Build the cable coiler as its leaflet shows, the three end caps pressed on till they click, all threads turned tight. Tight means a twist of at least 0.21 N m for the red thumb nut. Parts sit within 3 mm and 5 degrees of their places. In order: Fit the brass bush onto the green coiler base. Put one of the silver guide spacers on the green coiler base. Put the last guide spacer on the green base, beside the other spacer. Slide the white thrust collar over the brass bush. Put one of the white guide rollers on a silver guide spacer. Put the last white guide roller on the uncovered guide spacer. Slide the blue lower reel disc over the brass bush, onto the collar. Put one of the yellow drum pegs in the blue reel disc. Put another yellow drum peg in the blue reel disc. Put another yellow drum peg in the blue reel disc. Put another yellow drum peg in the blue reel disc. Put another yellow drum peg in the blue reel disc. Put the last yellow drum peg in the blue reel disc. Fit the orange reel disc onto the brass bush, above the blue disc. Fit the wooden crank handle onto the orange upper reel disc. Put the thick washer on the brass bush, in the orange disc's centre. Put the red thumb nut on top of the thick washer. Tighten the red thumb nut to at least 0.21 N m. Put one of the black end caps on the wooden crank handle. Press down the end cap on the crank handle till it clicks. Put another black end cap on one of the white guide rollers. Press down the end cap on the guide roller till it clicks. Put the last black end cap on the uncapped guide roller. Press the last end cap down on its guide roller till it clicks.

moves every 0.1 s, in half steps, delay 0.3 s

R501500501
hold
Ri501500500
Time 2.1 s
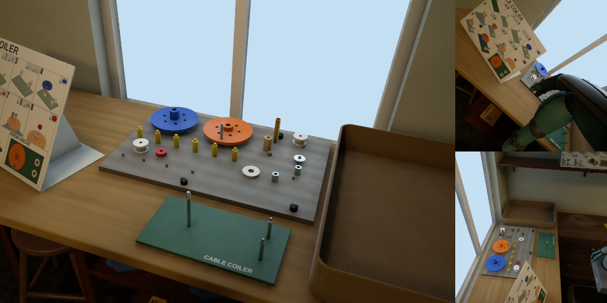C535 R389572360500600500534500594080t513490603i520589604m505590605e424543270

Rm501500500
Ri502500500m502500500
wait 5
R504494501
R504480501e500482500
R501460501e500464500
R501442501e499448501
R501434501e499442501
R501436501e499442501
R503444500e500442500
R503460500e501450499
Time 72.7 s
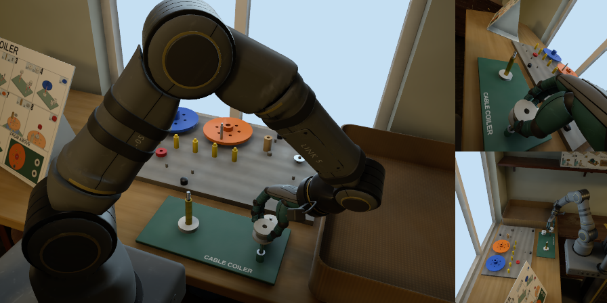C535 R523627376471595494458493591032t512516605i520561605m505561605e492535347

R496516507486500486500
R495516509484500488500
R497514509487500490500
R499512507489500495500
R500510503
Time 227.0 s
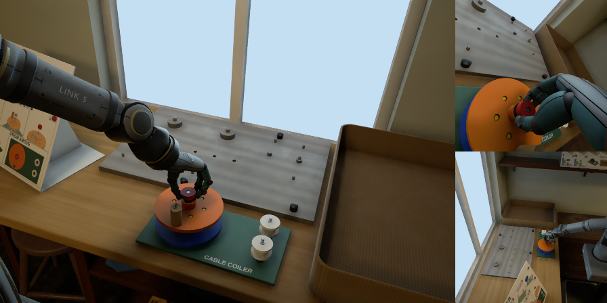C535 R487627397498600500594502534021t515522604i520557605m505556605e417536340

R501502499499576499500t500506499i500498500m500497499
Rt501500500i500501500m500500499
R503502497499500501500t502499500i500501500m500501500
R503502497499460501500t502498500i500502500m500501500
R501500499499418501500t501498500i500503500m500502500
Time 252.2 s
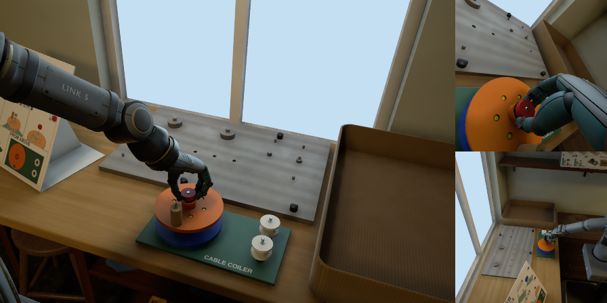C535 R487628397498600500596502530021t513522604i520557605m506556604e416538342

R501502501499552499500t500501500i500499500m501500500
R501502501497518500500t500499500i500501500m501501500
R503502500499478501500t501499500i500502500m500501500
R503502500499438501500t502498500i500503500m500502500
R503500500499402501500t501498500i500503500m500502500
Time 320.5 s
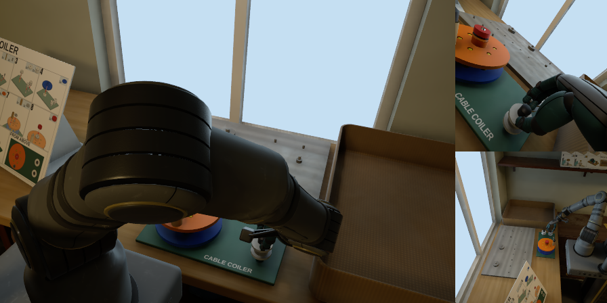C535 R523635376480597515510487599022t513522604i521558605m505556605e488541307

R501478501t500504500i499496500m500498501
R497474503491500489500t500506500i499494500m500496501
R494478506483500478500
R493484507475502468500t500505500i500494500m500494500
R492488506474502467500t500504500i500494500m500494500
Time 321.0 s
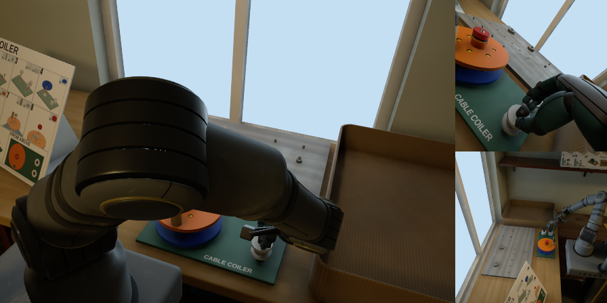C535 R523633376480597515510487599021t513522605i520556606m505556605e487540307

R494494503481502474500t500504500i500494500m500494500
Rt500505500i500494500m500494500
R499504501t500505500i500494499m500494499
R500510503t500505500
R500512503t500505500
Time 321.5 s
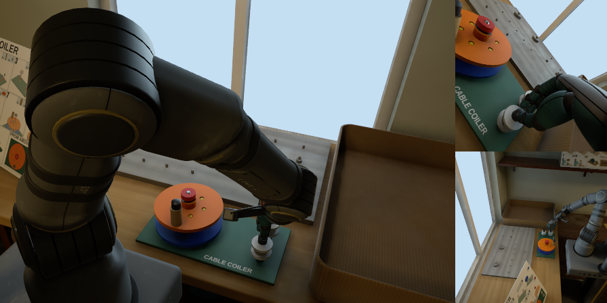C535 R523630376498600501509499600005t513529605i520547606m505547606e478532315

R500514503t500502499
R500514500t501509497i499495499m499496499
R500516500t502517493i497492497m499493497
R500514500t502519491i497491496m499492496
R501514501t502514494i498494497m500495498
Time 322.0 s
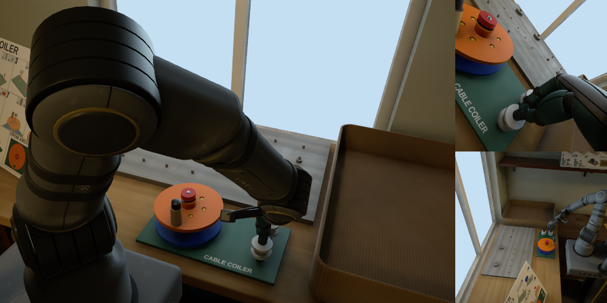C535 R523632377500600501509499600000t513533605i520542605m505541604e478532315

Rt501507497i499496498m500499500
Rt501505498
hold
hold
R501498501
R501480501
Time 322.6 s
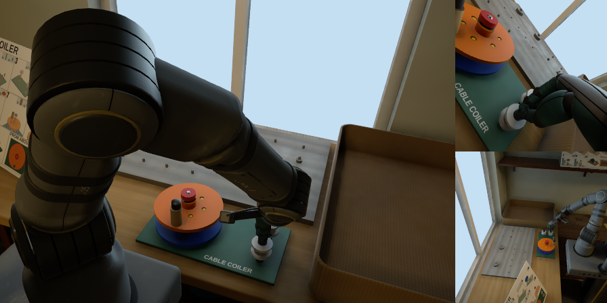C535 R522632377500600500509500600000t513534604i520542605m505538603e478532315

R503450500i499496499
R501420501t500507498
R500404500t500508498i499496499
R499404501t500509497m500498499e427476527
R497418500t501510497i498495498e448490497
R497436500t501511496m500497498e467502477
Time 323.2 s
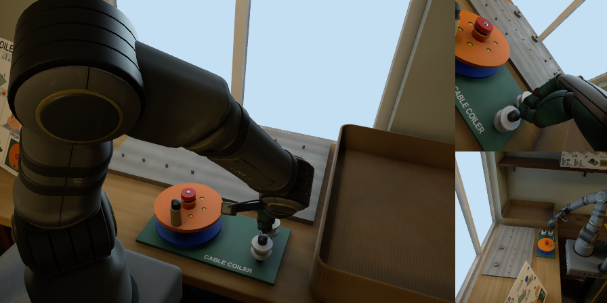C535 R523626376500600500509499600000t513535604i520541605m505539604e473529318

R500460500499500501500t501512496i498494498m500496498e482504475
Rt501509497i499495498m500497499
R501492501t500502499i499498499m500501500
Rt499501500i499500500
Rt499502499i500501500m500501500
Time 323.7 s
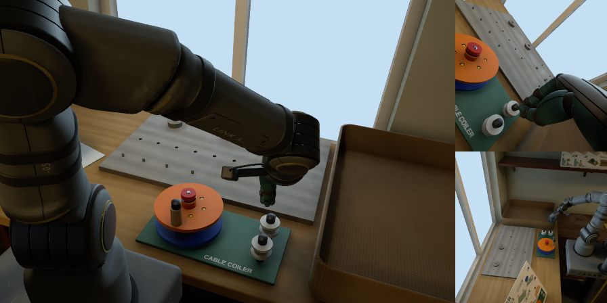C535 R523611377500600500509499600000t513537604i520542605m505539604e462527318

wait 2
Rt500504499
R500502500
R499506501500500503500
R497512500499500504500t500503498
R493518502497498509500
R492524500495498511500
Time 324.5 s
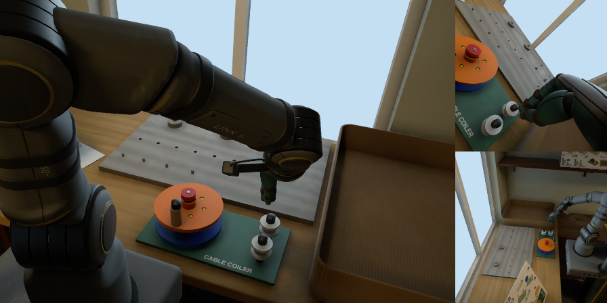C535 R523610376500600500509500600000t513535604i520540605m505541605e462527318

R489530500495498514500
R489536500492498514500
R489538497490498516500
R489536495489500514500e522496538
R491532492488500513500m500499500e515496545
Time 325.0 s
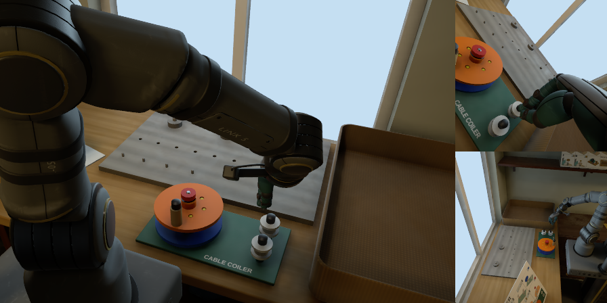C535 R521614376494600498508502600000t513534604i520540605m505541605e465526321

R493524490487500510500e505494552
R497514489487500507500e500494552
R501504490489500503500e490492551
R505492491491502497500e481492546
R510482496494502494500e473494540
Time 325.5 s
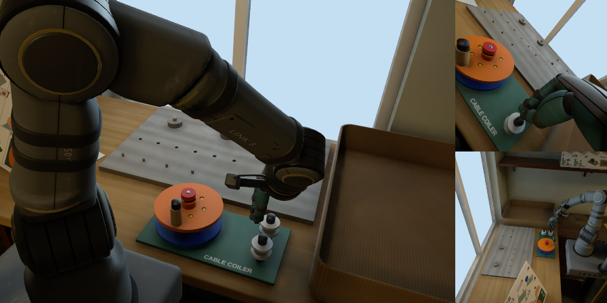C535 R518621375485598491507510599000t513534604i520540605m505540605e469526328

R513470498498502490500e465494533
R514460503501500487500
R514450505504500487500
R514446508508500486500e461496507
R513444510511500488500e463496498
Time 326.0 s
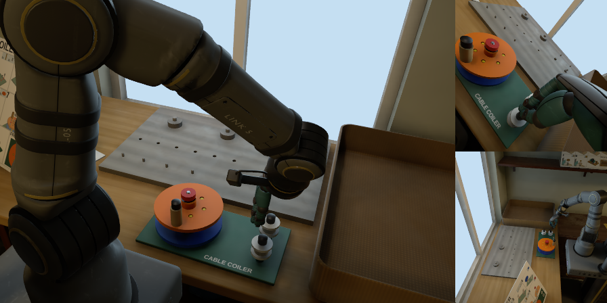C535 R519619373486598486508515598000t513534604i520540605m505540605e465525337

R510446513514500488500e466498489
R507448513514500488500e469498487
R506454511514500491500e473498485
R503462508513498493500e479498488
R503470508511498494500e486500489
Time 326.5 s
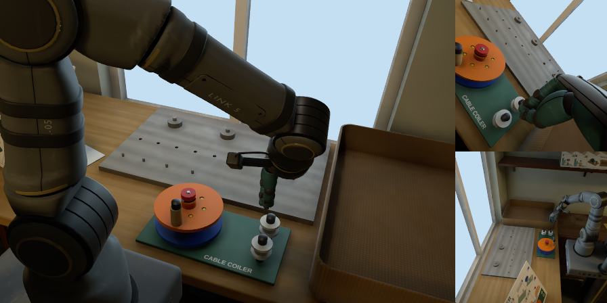C535 R522609374494599491509509599000t513534604i520540605m505540605e458524339

R503478506t499503499
R502488504504500498500
hold
hold
hold
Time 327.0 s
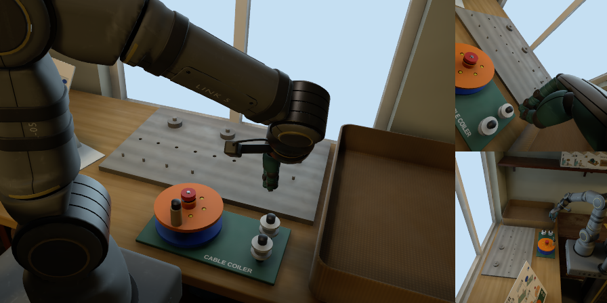C535 R523602376500600499509501600000t513534604i520540605m505540605e454524336

R499510501t500502499i501502500m500501500
R499520501t499495501i502509502m500509502
R499528501t499484501i502519502m500516501
R499528501t499478500i501525501m500524501
R501520501i501519500
R501512501t501490499i499511498
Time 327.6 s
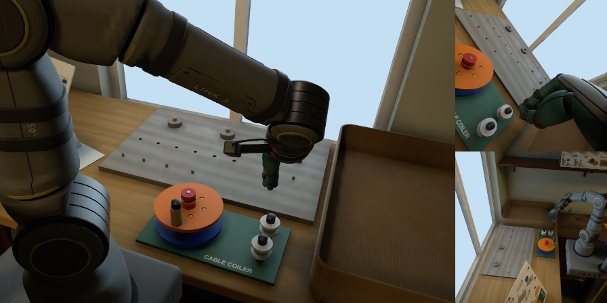C535 R523602376500600500509500600000t512533604i520541605m505542605e454524336

Rm500504499
Rt501499500
hold
Rt500501501i499500500
hold
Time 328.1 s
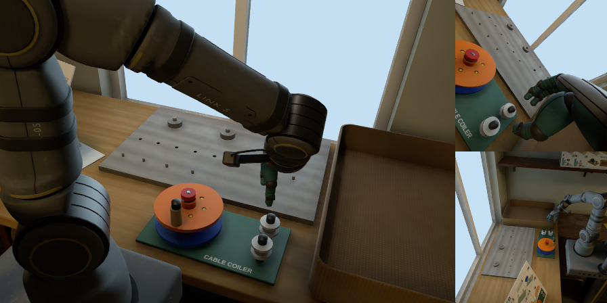C535 R523606376500600500509500600040t512512604i521565606m505566606e455524336

Rm500499500
hold
hold
hold
hold
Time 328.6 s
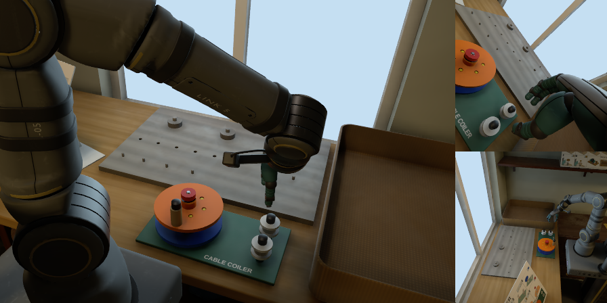C535 R523606376500600500509500600041t512513605i520566605m505566605e455524336

hold
hold
hold
hold
hold
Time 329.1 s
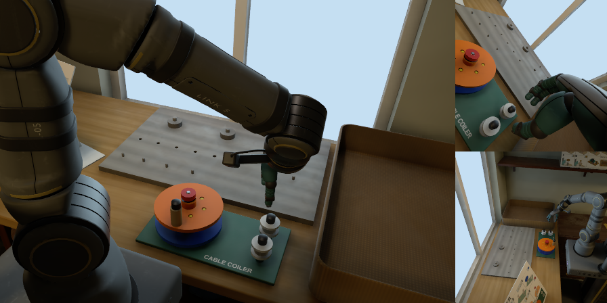C535 R523606376500600500509500600040t512513605i520566605m505565605e455524336

done
